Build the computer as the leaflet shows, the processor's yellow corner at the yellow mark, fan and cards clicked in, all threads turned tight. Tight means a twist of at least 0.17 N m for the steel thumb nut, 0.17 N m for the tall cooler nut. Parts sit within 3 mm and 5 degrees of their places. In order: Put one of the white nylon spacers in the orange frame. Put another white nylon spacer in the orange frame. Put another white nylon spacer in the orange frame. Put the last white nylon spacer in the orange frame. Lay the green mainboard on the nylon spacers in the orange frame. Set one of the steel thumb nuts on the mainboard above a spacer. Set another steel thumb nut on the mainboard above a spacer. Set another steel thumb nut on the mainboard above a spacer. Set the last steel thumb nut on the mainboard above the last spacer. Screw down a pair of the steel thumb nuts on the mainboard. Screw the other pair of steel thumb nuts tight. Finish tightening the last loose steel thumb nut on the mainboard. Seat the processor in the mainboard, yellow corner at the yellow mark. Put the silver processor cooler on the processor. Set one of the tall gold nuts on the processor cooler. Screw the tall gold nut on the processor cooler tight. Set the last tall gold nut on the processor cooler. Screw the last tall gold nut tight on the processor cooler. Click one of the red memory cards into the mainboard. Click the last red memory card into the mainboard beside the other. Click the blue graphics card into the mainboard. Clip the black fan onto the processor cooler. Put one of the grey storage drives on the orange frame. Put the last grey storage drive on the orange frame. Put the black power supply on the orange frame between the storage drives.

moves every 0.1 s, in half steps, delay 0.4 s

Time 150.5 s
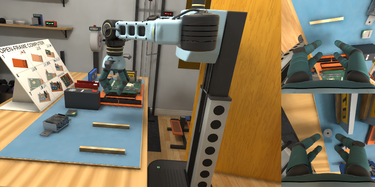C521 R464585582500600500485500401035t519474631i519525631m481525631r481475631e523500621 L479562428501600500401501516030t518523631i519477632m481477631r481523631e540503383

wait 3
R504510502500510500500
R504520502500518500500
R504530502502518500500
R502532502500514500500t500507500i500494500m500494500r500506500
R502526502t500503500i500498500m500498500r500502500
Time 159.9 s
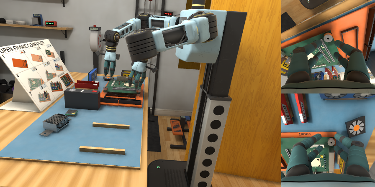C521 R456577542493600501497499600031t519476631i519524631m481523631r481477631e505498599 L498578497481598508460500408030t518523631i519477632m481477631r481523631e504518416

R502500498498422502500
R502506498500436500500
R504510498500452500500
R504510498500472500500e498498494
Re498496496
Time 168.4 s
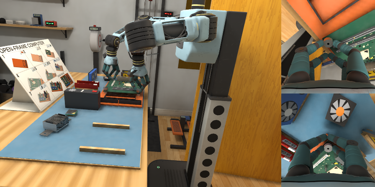C521 R456584548495600507576500565000t519490628i519506627m481518631r481482631e505501600 L504583498512598516417500556019t519518631i519483631m481493628r481507628e503510415

R500498476500346502500r500499500e498496500 L484498497502346502500t500499500m500494502r500506502
R504498478500346502500 L485498493500346502500t500499500m500492502r500508502
R509500481498356500500t500505500i500496500m500495500r500505500 L487500491500356502500t500496500i500506500m500498503r500502503
R511498485498374500500 L489498491502374502500t500496500m500500502r500500502
R509500491498424500500t500506500m500494500r500505500 L495500492t500496501
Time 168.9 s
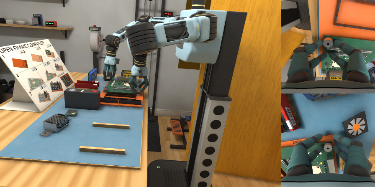C521 R455583545492600501505500600026t519478631i519521631m481522631r481478631e505502600 L501583499496598520402500480027t519522631i519479631m481489628r481511628e504512413

R502498498500490500500t500504500i500496500m500499500r500505500 L502500498500490500500t500499500i500502499m500499500r500501500
R496498506500558500500t500502499i500498499m500496498r500503499 L508500505500558500500t500496498i500507497m500504498r500496498
R493498513500608500500t500504498i500494498m500491497r500508497 L513500509500608500500t500493496i500512495m500509496r500491496
R495498518500636500500t500506497i500490496m500486495r500512495 L515498509500636500500t500492497i500513495m500511496r500489496
R498498522500650500500i500490496m500486495r500513495e496492496 L519498507500648500500t500492497i500513495
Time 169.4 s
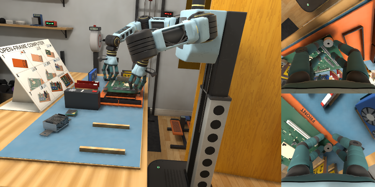C521 R456584542494600494429500571019t519483631i519518631m481519632r481481631e505502600 L498583497482598510450500414020t519519631i519482632m481485631r481515631e504518416

R504498522500654500500 L520498505500654500500
R508498522502654500500i500497499 L522498500500654500500
R511498519502644500500t500499500i500500501m500489496r500511496 L520498497500644500500t500496499i500507498m500501499r500499499
R513498515502626500500t500495501i500507502m500495498r500505498 L518498495500626500500t500500501i500499500m500500499r500500499
R511498511502592502500t500489503i500513504m500502500r500498500 L512496495502592500500t500502500i500498500m500498500r500502500e491484513
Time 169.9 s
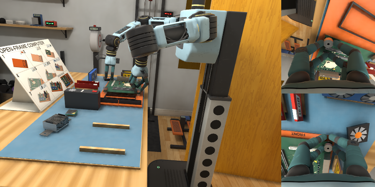C521 R455584545492600500501501600001t519491628i519508627m481517631r481482631e505502600 L501583499495598519403500475018t519518630i519483631m481493627r481507627e504514414

R508498505500554500500t500489502i500514503m500504500r500496500 L508498497500554498500t500504500i500496500m500496501r500504501
Rt500492502m500505500
Rr500497500 L502500500500508500500
Rm500501500r500499500 Lt500499500m500492502r500508502
R502498500i500501501 Lt500499500m500491502r500509502
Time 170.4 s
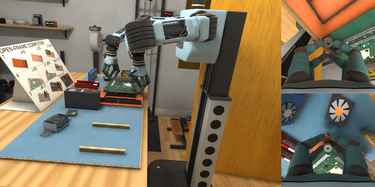C521 R457584548494600507579500562014t519484630i519514629m481519631r481480631e505502600 L505583498512598516420500560022t519519631i519481631m481492627r481508627e502510415

R502498500502494500500 L502498498500494500500m500491502r500509502
R498500496502470502500 L500498500500470500500
R495500492502438502500 L496500502500438500500m500496501r500504501
R493500488500400500500e496498496 L490500505500400500500t500501500
R493498482500372500500e498496498 L486500503500372500500
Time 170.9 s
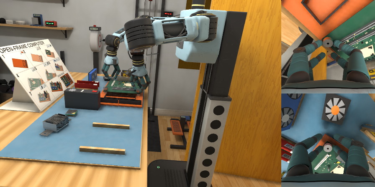C521 R457583548495600507582500557027t519478631i519521631m481522631r481478631e505502600 L505583498513598516424500565026t519521631i519479631m481484630r481516630e502509416

R495498480500356500500e498498498 L484500501502356502500
R496498478500348500500e498500500 L484498499502348502500
R502498478500346500500 L484498495502346502500
R507498479500348500500t500506500i500494500m500495500r500505500 L485498491502348500500t500496500i500505500m500504500r500496500
R511500483500366500500 L489500489502364500500
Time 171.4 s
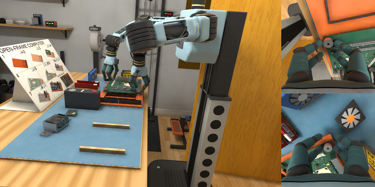C521 R455584546492600504537499593027t519478631i519522631m481522631r481478631e505501600 L503583499503598520401500512027t519522631i519479631m481479631r481521631e503511414

R511500487498394500500t500506500i500494500m500495500r500505500 L493500490500394500500t500496500m500504500r500496500
R506500494498458500500t500501499i500498499m500498499r500502499 L498500496500458500500t500496500i500499500m500504500r500496500
R498498502500524500500t500503499i500494498m500494498r500506498 L502500502500524500500t500499500i500502499m500501500r500499500
R495498510500586500500t500506497i500490496m500489496r500510496 L509500507500586500500t500497498i500508497m500505498r500495498
R493498517500624500500t500507497i500489495m500487495r500513495e498492496 L515498511500624502500t500494497i500513495m500509496r500491496e499464486
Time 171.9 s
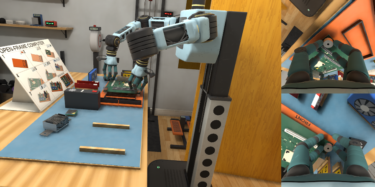C521 R456584542493600496438499578018t519483631i519517631m481519631r481481631e505502600 L499583497483598513440500420022t519519631i519481631m481482631r481518631e504517414

R495498520500644502500 L519498509500644500500t500492497i500514495m500511496r500489496
R500498522500652502500i500496498r500512496 L521498507500652500500
R506496522500654502500 L520498503500654500500
R509496521500652502500i500499500 L520498499502650500500i500512496
R511498517500636500500 L520496497502634500500
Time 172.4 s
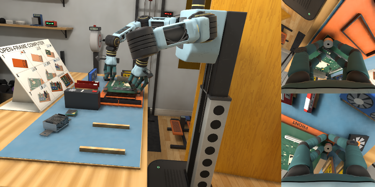C521 R455584543492600497459500591003t519489629i519508628m481517631r481482631e505502600 L500583498487598516422500437019t519518630i519482631m481487629r481513629e504516414

R511498513500606500500 L516496495502606500500t500494498i500509497m500501499r500499499
R506498506502542500500t500497501i500503501m500492497r500508497 L508498497500544500500t500498500i500503499m500501500r500499500
R500498498502476500500t500492502i500511503m500499499r500501499e496494494 L500498502500478500500t500501500i500499500m500499500r500501500
R495498490502414500500t500488503i500515504m500504501r500496501 L492498505500416500500t500503500i500497500m500497500r500503500
R493498484500376500500i500514503m500505500 L488500505500376500500m500497500r500503500
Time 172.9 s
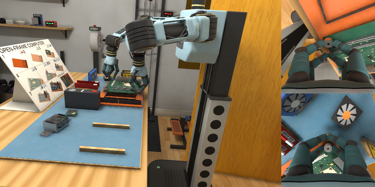C521 R456584547493600505560500580000t519491628i519505627m481517630r481482631e505502600 L504583498508598519407500537019t519518630i519483631m481493627r481507627e503510414

R495498480500356500500m500505501r500496500 L484500501500356500500e507516491
R498498478500348500500i500504501m500502500r500498500 L482500497500348500500
R504498478500346500500r500499500 L483498493500346502500
R508498477500348500500t500505500i500496500m500495500r500505500 L485498491500348502500t500497501i500504501m500496504r500504504
R511500481500366500500i500495500 L489498489500364502500
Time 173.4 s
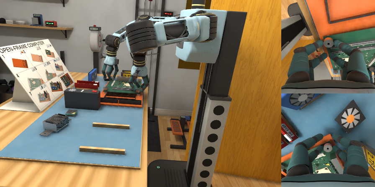C521 R455584546492600504537499593023t519480631i519519630m481521631r481479631e505501600 L503583499503598520401500512024t519521630i519480631m481491627r481509627e504511414

R509500487500394500500t500505500i500495500r500505500 L491498491502392502500t500496500i500504500m500497503r500503503
R504498494500458500500t500504500i500495500m500501500r500505500e498498496 L498500496502456502500t499495500i500500499
R498498502500524500500t500502499i500497499m500495499r500504499 L502500502500524500500t499497499i500506498m500503499r500497499
R495498510500586500500t500504498i500493497m500491497r500509497 L511500507500586500500t500495498i500511496m500508497r500492497
R493498517498624500500t500506497i500490495m500486495r500513494 L515500511500624500500t500492497i500516495m500513495r500487495
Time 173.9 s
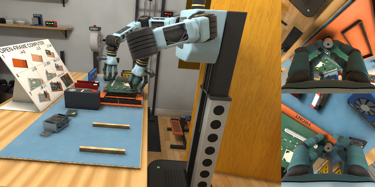C521 R456584542493600495438499579019t519483631i519518631m481520631r481481631e505502600 L499583497483598512440500420022t519519631i519481632m481487631r481513631e504516415

R495498520498644500500i500491496r500513495e498494496 L519500511500644500500e499464484
R500498522500652502500 L521498507500652500500t500491497e496464494
R506498524500654502500i500498500 L520498503500654500500e492466501
R509498521500652502500 L520498499500652500500t500493498i500510497m500504498r500496498e491476509
R511498519500636500500t500497501i500504502m500492497r500508497 L520498497502636500500t500498499i500504499m500501499r500499499e491482511
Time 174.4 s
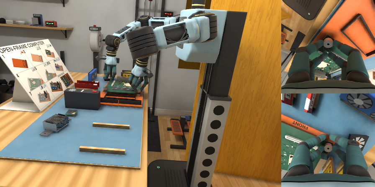C521 R455584543492600498469500595004t519489629i519509628m481518631r481483631e505502600 L500583498489598517416500445018t519517631i519483631m481494628r481507628e504516414

R513498513500612500500t500492502i500510503m500499499r500501499 L516498495502612500500t500501500i500499500m500499500r500501500e491488515
R511498507502572500500t500488503i500515504m500504501r500496500 L512498495502572500500t500503500i500497500m500497500r500503500
Rm500504501r500496500 Lt500505500i500495500m500495500r500505500
R504498502m500504500
Rm500502500 L502500500i500498500
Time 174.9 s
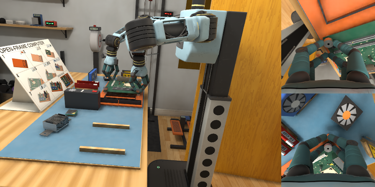C521 R456584548493600506567500575002t519490629i519508628m481517631r481482631e505501600 L504583498509598518411500545019t519519631i519483631m481493628r481507628e503509414

Rt500499500 Lt500499500m500492502r500508502
Lt500498500m500491502r500509502
R500498498498484500500 L500500502498484500500m500492502r500508502
R496500496498456500500 L496500504498458500500m500495501r500505501
R493500490498420500500 L492500507498420500500m500497501r500503501
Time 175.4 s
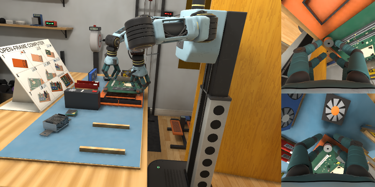C521 R457584549495600508582500557026t519479631i519521631m481522631r481478631e505501600 L505583498513598516424500564029t519524631i519478631m481489628r481511628e502508415

R493500486500386500500 L486500505500386502500
R493498480500364500500 L484500503500362502500
R496498478500352500500 L482498499500352502500m500499500e506518496
R500498478500346500500 L484498497502348500500e502520504
R506500478498344500500 L483498493502346502500
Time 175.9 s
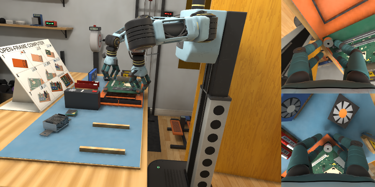C521 R456584548493600505563500578027t519478631i519521631m481522631r481478631e505501600 L504583499509598518409500540027t519522631i519478631m481479631r481521631e502509415

R509500481498356500500t500505500i500495500m500495500r500505500 L487500491502356502500t500495500i500506500m500505500r500495500
R511498483498376502500 L491500491500374502500m500505500
Rt500505500i500494500m500495500r500505500 Lt500495500i500506500m500505500r500495500
R502498498500490500500t500504500i500496500m500499500r500505500e498496496 L502500500500490500500t500499500i500502499r500498500
R497500508500558500500t500502499i500496498m500495498r500504498e496490494 L506498506500558500500t500496498i500506497m500504498r500495498
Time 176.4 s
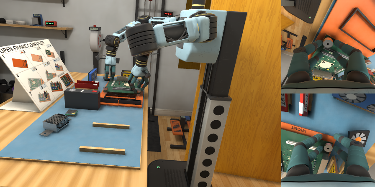C521 R455584543493600497462500593027t519478631i519521631m481522631r481478631e505502600 L499583498488598516420500440027t519522631i519478631m481478631r481521631e504513414

R495500514500608500500t500505498i500492497m500490497r500509497e496490494 L513498509500608500500t500493497i500511495m500508496r500491496
R495498518500636500500t500506497i500489495m500486495r500513495 L517498509500636500500t500490496i500514494m500511495r500488495
R498498522500648500500 L519498507500648498500t500491497i500514495m500509497r500491497
R504498522500654500500 L520498505500652498500
R508498522502654500500i500498499 L522498500502654498500m500502500
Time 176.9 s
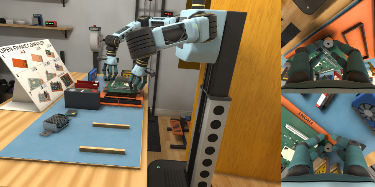C521 R455584542493600495443500582013t519485631i519514630m481518631r481482631e505502600 L499583498484598513435499424020t519518631i519482631m481485630r481515630e503516416

R511498519502644500500 L520498497502644500500r500498499
R513498515502626500500 L518498495502626500500e489478515
R511498509500576500500t500499500i500501501m500489496r500511496 Lt500496499i500507498r500499500e491486515
R504498502500510500500t500495502i500507503m500495498r500505498 L504498500500510500500t499500500i500499500m500500499r500500501
R498498494500442500500t500490503i500514504m500502500r500498500e498496496 L496498502500442500500t500502500i500498500m500498500r500502500
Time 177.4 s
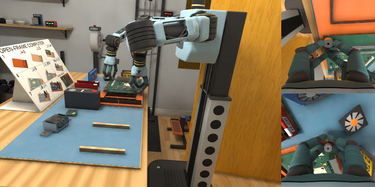C521 R455584547492600503543500590000t519490628i519505627m481517631r481482631e505501600 L503584499504598520402500519018t519517630i519483631m481493627r481506628e503510414

R493498486500392500500t500489502i500515503m500505500r500496500 L488498505500392500500t500504500i500496500m500496500r500504500
R493498480500364500500i500511502m500505500 L484498503500364500500
R496498478500352500500r500497500 L484500499500352500500i500498500m500496501r500504501
R500498478500348502500m500501500r500499500 L484500495500346502500t500499500m500493502r500508502
R506500478500346502500 L483500491500344502500t500499500m500492503r500509502
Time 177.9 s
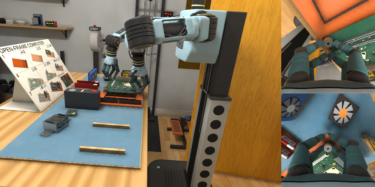C521 R456584548493600505563500578013t519484630i519513630m481518631r481481631e505501600 L504583499508598519409500540022t519519631i519481631m481491627r481507628e502508415

R509500479498356502500t500504500i500496500m500495500r500505500 L487498491500356502500t500496501i500505500m500499503r500502503
R511498483498374500500 L489498491502374502500t500496501m500501502r500499502
Rt500504500i500495500r500505500 L496498494502424502500t500495500i500505500m500503501
R502498500500490500500t500504500i500495500m500501500r500505500e496494494 L502500500500490502500t500498499i500503499m500501499r500499499
R497498508500558500500t500504500r500501500 L508500505500558500500t500495497i500507497m500505497r500495497e499482492
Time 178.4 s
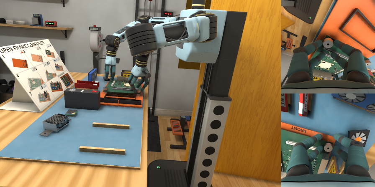C521 R455584543492600497463500593027t519478631i519521631m481522631r481478631e505502600 L499583498488598516420500440026t519521631i519479631m481483630r481516630e504513414

R495498514500608500500t500501500i500498499m500496499r500504499 L513500509500608500500t500492497i500512496m500510496r500490496e499466488
R495498518500636500500t500502498i500494497m500490497r500509496 L517498509500636500500t500491497i500512495m500510496r500490496
R498500522500648500500t500505497i500490495m500485495r500514494 L519498507500648500500t500491497i500512495r500492497
R502498522502654500500m500486495r500515494 L520498505500652500500
R506498522502654500500i500494498r500514495 L522498500500654498500i500512496
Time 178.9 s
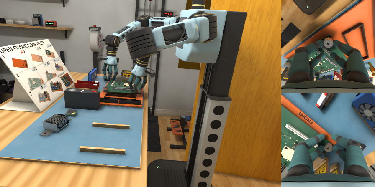C521 R456583542493600495443500582014t519485631i519514631m481520631r481482632e505502600 L499583497484598513435500424020t519518631i519482631m481488629r481513630e503516416

R509498519502644500500t500500501i500499500m500489496r500512496 L520498497500644498500t500496498i500506498m500502499r500498499
R511498517500626500500t500495502i500507503m500495499r500506498 L518498495500626500500t500501500i500500501m500501500r500501500
R511498511500592500500t500491503i500514504m500502500r500498500 L514498495502592500500t500502500i500498500m500498500r500502500
R509498507502554500500t500490502i500515504m500504500r500496500 L508498495502554500500t500504500i500496500m500496500r500504500
Ri500511502m500505500r500496500 L504498498m500496500
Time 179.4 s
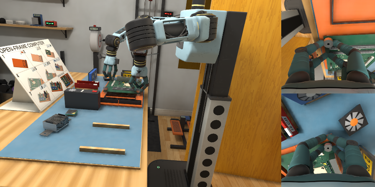C521 R455584546492600502533500594000t519489628i519505626m481517631r481483631e505501600 L502584499501598520400500508018t519518631i519483631m481493627r481506628e503509414

Rr500497500
Rm500502500r500499500 Lt500499500m500493502r500507502
Lt500499500m500491502r500509502
R502500498500494500500e498496498 L502500500498496500500m500491503r500509503
R500500496500470500500e498494496 L500500502498470500500
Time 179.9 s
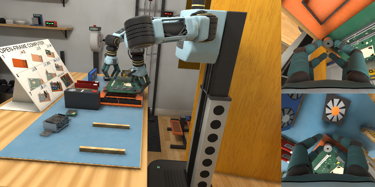C521 R457583549495600507582500557023t519479631i519519631m481520631r481479631e505502600 L505583498513598516423500564026t519522631i519479631m481490628r481510628e502508416

R495502490498438500500 L496500504500438500500m500496501r500504501
R493500486498400500500 L490498505500400502500
R493500482500372502500 L486498505500372502500e507510489
R495498480500356502500 L484498501500356502500e506514494
R498498478500350502500 L484498499502348502500e504520500
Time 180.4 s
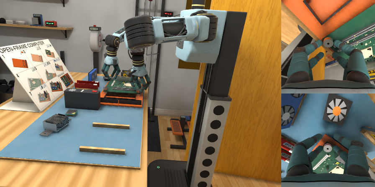C521 R456584548495600507577500564027t519478631i519521631m481522631r481478631e505501600 L505583498512598516419501558027t519521631i519478631m481480631r481520631e502508416

R502498478500346500500 L484500495502346502500e501526508
R506498478500348500500t500505500i500496500m500496500r500505500 L485500491502348502500t500496500i500505500m500504500r500496500
R511500481498364500500 L489500489502364500500
R511500487498394500500i500496500m500496500r500505500 L493498490502392500500r500496500
R506498496498458500500t500504500i500496500m500496500r500505500 L500498496500458500500t500502500i500500499m500504500r500496500
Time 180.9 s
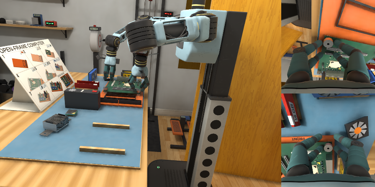C521 R455584545491600501505500600027t519478631i519521631m481522631r481478631e505501600 L501583499495598519402499480027t519521631i519478631m481479631r481521631e503510414

R498498502500524500500t500501500i500499500m500499500r500501500 L502498504500524502500i500500499m500504500r500496500
R495498510500586500500t500503499i500496499m500494498r500506498e496492494 L509500507500586500500t500497499i500505498m500503499r500497499
R493498517500624500500t500505498i500492497m500489497r500511496 L515500509500624500500t500493498i500510497m500506497r500493497
R495498520500644500500t500507497i500489495m500487495r500514494 L517498509500644500500t500490498i500514496m500510496r500490496
R500498522500652500500t500505498i500491497r500513495 L521498507500652500500
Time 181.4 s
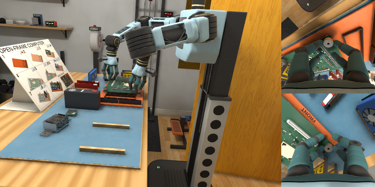C521 R456584541494600494429500571016t519484631i519517631m481519631r481483632e505503600 L499583497482598510450500414023t519520631i519481631m481483631r481516631e503516417

R506498522502654500500i500495498 L520498505500654500500t500492498i500513496
R509498521502652500500 L520498501500652500500
R513498517502636500500 L520498497500636498500e489478515
R513498513500608500500i500501500 L516498497502606498500t500494498i500510497m500501500e489480517
R506498506500542500500t500497501i500504501m500492497r500509497 L508500499502542500500t500498500i500503499r500499500e495488508
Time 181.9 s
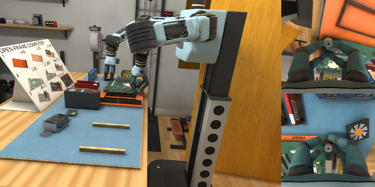C521 R455584545492600499501501600001t519490628i519507627m481518631r481483631e505501600 L501583499495598519403500475018t519518631i519483630m481492627r481507628e503511414

R500498498500476500500t500492502i500510503m500499499r500501499e498496496 L500500502500476500500t500501500i500499500m500499500r500501500e502502496
R495498490500414500500t500488503i500514504m500503500r500496500 L492500505500416502500t500504500i500497500m500497500r500503500
R493498484500376500500i500512503m500504500r500495500 L488500505500376500500t500504500i500497500m500496500r500504500
R495498480500356502500i500508502m500504501r500496500 L484500501500356500500
R498498478500348502500m500502501 L482498497500348502500t500501500m500495501r500505501
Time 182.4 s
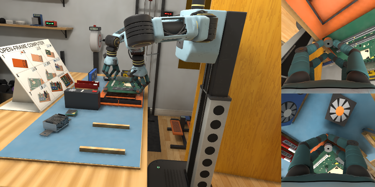C521 R456584548494600506575500566002t519489629i519508627m481518631r481483631e505502600 L504583498511598517417500555019t519518631i519482631m481493628r481507628e502507416

R504498478500346502500r500499500 L483498493500346502500t500499500m500493502r500508502
R508498477500348500500t500505500i500495500m500495500r500505500e500500498 L485498491502348502500t499495500i500505500m500497503r500503503e497524516
R511498481500364500500i500495500m500494500 L489500491502364502500e495524516
R509498487498394500500t500505500i500495500m500494500r500505500 L491498491502392502500t499495500i500505500r500499502
R506500496498458500500t500504500i500496500m500499500r500505500 L498498496500456502500t500499499i500502499m500499500r500501500
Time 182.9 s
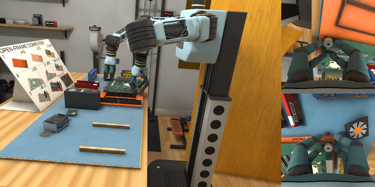C521 R455584544492600499494500600026t519479631i519521631m481522631r481478631e505502600 L501583498494598518405500469027t519522631i519479631m481488628r481512628e503510414

R500500502500524500500t500503499i500496499m500494498r500505499 L504500502500524500500t500496498i500507497m500504498r500496498
R495498510500586500500t500505498i500492497m500489496r500509497 L511500507500586500500t500493497i500512495m500509496r500491496
R493498517500624500500t500506497i500489496m500485495r500513495 L515500509500624500500t500492497i500513495m500511496r500490496
R495498520500644500500i500491496m500486495 L519498509500644500500t500492497r500492497
R502498522500652500500i500495498m500487495e496494496 L521498507500652500500t500492498
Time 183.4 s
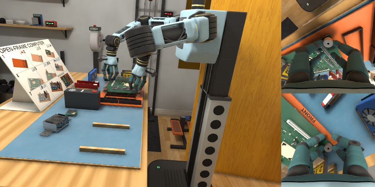C521 R456584541494600494428500570016t519484631i519516631m481519632r481482631e505502600 L498583497482598510451499413020t518518631i519482632m481485631r481515631e503515417

R506498522502654500500r500512495e496494494 L522498502500654498500m500502499
R509498521502652500500e496494494 L522498498500652498500t500494498i500509497r500498499
R513498517502636500500t500497501i500503501m500491497r500508497e496500494 L520498495500636498500t500498499i500503499m500501500r500499500
R513498513502612500500t500492502i500511503m500499499r500501499e498500498 L516498495502612500500t500501500i500499500m500499500r500501500
R511498507500572500500t500488503i500515504m500504500r500496500e498502498 L510498495502572500500t500503500i500496500m500497500r500503500
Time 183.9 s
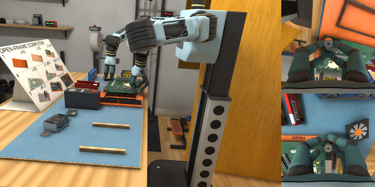C521 R455584545492600499501501600000t519491628i519506627m481518631r481483631e505502600 L501584499494598519403499475018t518518630i519483631m481494627r481507627e503510414

Rt500490502i500513503m500505500r500496500e498500496 Lt500503500m500497500r500504500
R504498502500514500500 L504498498500514500500r500503500
R502498500 Lm500497501r500503501
Ri500502500 L502500500t500499500m500492502r500508502
Lt500499500i500499500m500490502r500509502
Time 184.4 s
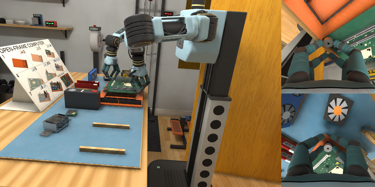C521 R457584548495600506579500562013t519484630i519514630m481518631r481481631e505501600 L505583498512598516420500560022t518520631i519481631m481492628r481508628e501507416

R500498498502482500500 L500500502500484500500t500500501m500491502r500508502
R496500496502454502500 L496500504500454500500m500494502r500506502
R493500490502418502500 L492500505500418500500
R493500484500386500500 L488500505500384502500m500498501
R493498480500362500500 L484500503500362502500
